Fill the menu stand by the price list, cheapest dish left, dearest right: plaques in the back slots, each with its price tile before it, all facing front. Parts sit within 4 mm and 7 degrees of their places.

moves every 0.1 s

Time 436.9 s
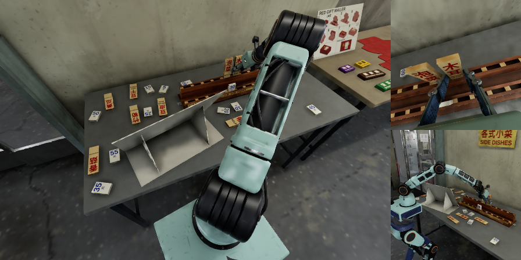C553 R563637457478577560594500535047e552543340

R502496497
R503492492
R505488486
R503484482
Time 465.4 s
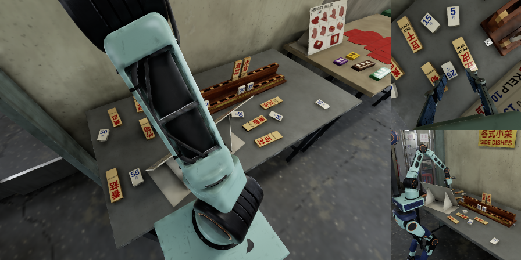C553 R465646380494598516598502522059e479516306

R486528496501482498500
R494520498501492499500
R498512499
R500506500
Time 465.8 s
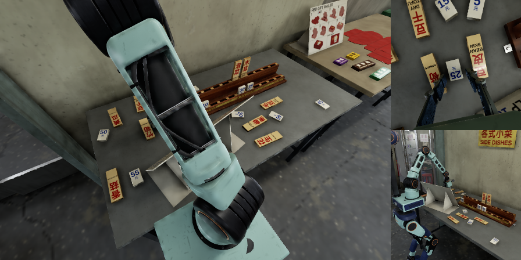C553 R461656379494598517592499539059e477520311

hold
hold
hold
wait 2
R499507498499501500500
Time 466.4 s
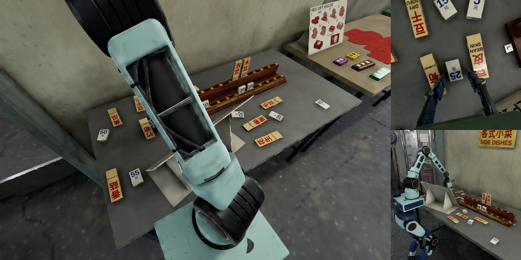C553 R461656379493598517592500538059e477520311

R499513496e493507505
R499513498500501500500
R500509499
hold
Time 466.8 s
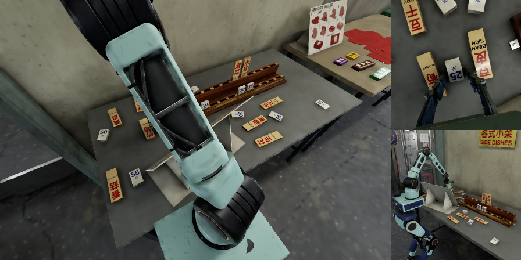C553 R460661378494598516593500537059e475523313

hold
hold
R500500500500500500471
hold
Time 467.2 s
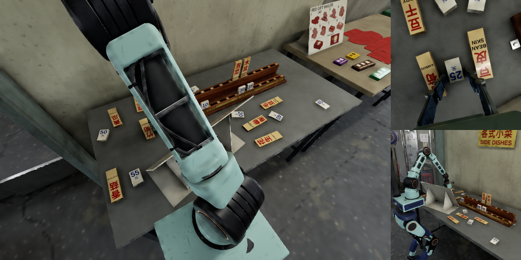C553 R460661378494598516593500537058e475523313

hold
hold
hold
hold
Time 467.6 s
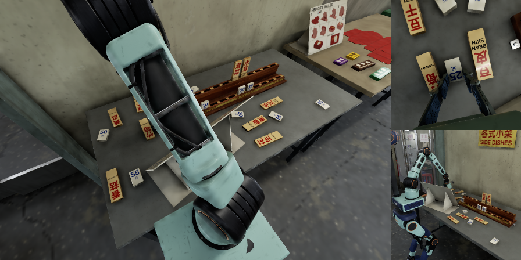C553 R460661378494598516593500537041e475523313

hold
hold
R500497500
R500492500
R501486501
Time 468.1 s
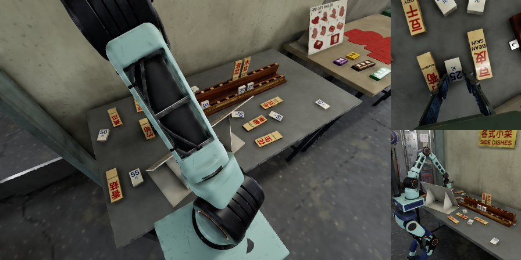C553 R460660378494598516593500537041e475522312

R505481504499501501500
R521479513496502501500
R539478523493505501500
R553478522485511501500
